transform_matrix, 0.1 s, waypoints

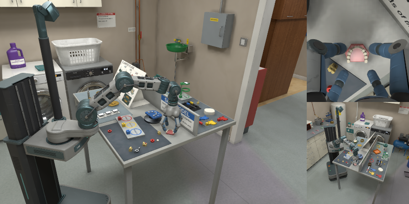R 665 253 927, 0 0 -100, 68 -74 0, 68, tips 0 -43 157, 43 0 157, 0 43 157, -43 0 158. Base. Camera 794 -919 1667, -18 88 -44, 98 22 3
matrix: 0.737 0.675 -0.002 0.665 0.675 -0.737 0.000 0.253 -0.002 -0.001 -1.000 0.927; gripper: 0.068; thumb: 0.000 -0.043 0.157; index: 0.043 0.000 0.157; middle: 0.000 0.043 0.157; ring: -0.043 0.000 0.158
base: 0.000 0.000 0.000

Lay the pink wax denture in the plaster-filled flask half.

matrix: 0.737 0.676 -0.001 0.664 0.676 -0.737 0.000 0.254 -0.001 -0.001 -1.000 0.918; thumb: 0.000 -0.043 0.158; index: 0.043 0.000 0.158; middle: 0.000 0.044 0.158
